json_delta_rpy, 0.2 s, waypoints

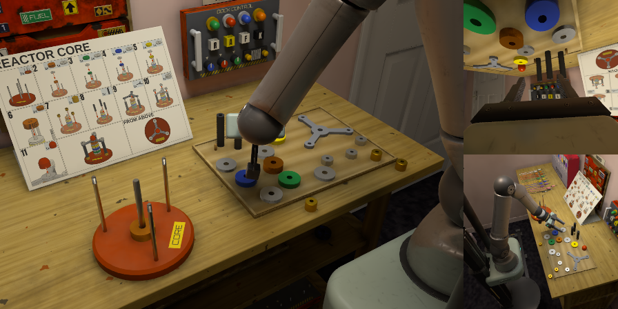R 474 127 966, 72 -40 -57, 48 87 0, 66. Base. Camera -211 582 1479, 70 -42 -58, -51 -86 1

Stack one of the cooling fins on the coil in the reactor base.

{"arm": {"position": {"x": 11.5, "y": -36.3, "z": -26.0}}, "base": {"forward": 0.0, "left": -0.2, "turn_left": 0.0}}
